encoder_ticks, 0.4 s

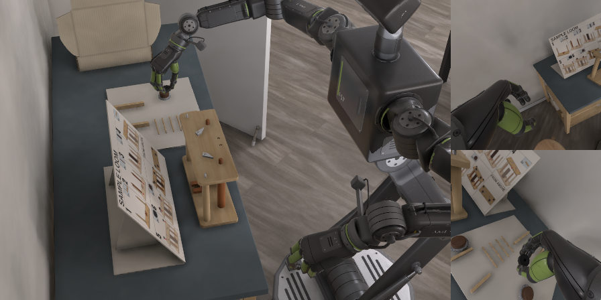R joints 50 76 -58 75 107 -47 -33, 501 -501 114, 2 6 -100, 94 33 4, 19, tips 15 29 125, 24 61 126, 6 63 125, -10 43 56, -22 42 51. L joints 70 106 -61 114 110 -55 6, 377 424 299, 4 -27 -96, -99 8 -7, 36, tips 15 -21 124, 23 -72 126, 6 -72 126, -10 -40 66, -21 -39 60. Torso joints 448. Base. Camera 779 1195 1410, -20 -71 -68, -96 28 0
2617,2917,1385,2898,3262,1517,1670,19,15,29,125,24,61,126,6,63,125,-10,43,56,-22,42,51,2842,3257,1355,3342,3305,1426,2119,36,15,-21,124,23,-72,126,6,-72,126,-10,-40,66,-21,-39,60,448,0,0,2048

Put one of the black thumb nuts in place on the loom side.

2708,2843,1377,2917,3277,1410,1581,4,17,45,120,23,54,123,6,55,122,-10,43,56,-21,41,52,2842,3256,1356,3341,3305,1425,2120,36,15,-21,125,23,-72,126,7,-72,125,-10,-40,66,-21,-39,59,447,0,0,2048
